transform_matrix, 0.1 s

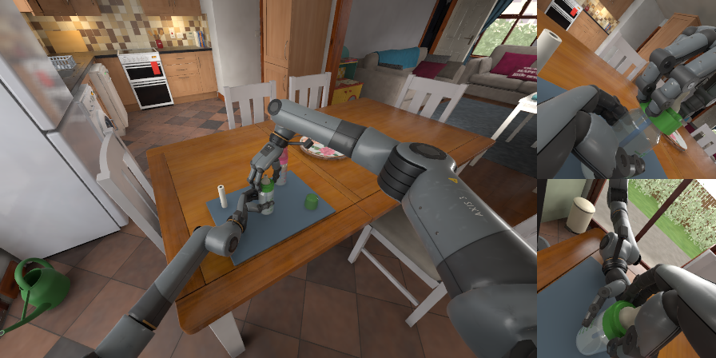R 623 -65 146, 0 1 -100, -47 88 1, 50, tips 16 12 124, 26 78 125, 6 79 125, -13 40 67. L 625 -64 77, 36 -92 -13, -93 -36 -1, 47, tips 17 -15 123, 26 -78 125, 6 -78 124, -15 -79 121. Base. Head -7 40. Camera 134 -11 578, 76 -10 -64, -13 -99 0
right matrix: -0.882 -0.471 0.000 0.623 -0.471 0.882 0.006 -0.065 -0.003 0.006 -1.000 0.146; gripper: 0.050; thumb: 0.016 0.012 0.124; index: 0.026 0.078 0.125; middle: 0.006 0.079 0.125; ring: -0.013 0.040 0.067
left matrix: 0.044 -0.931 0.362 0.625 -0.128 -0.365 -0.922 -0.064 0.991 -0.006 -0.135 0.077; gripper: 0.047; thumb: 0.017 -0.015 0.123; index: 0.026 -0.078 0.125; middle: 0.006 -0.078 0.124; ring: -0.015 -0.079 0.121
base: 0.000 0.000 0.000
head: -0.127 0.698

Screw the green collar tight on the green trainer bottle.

right matrix: -0.882 -0.471 0.000 0.624 -0.471 0.882 0.006 -0.065 -0.003 0.006 -1.000 0.146; gripper: 0.032; thumb: 0.020 0.056 0.110; index: 0.024 0.057 0.120; middle: 0.006 0.059 0.118; ring: -0.013 0.040 0.064
left matrix: 0.045 -0.931 0.362 0.625 -0.127 -0.365 -0.922 -0.064 0.991 -0.005 -0.134 0.077; gripper: 0.032; thumb: 0.023 -0.070 0.099; index: 0.023 -0.043 0.113; middle: 0.006 -0.059 0.118; ring: -0.015 -0.069 0.119
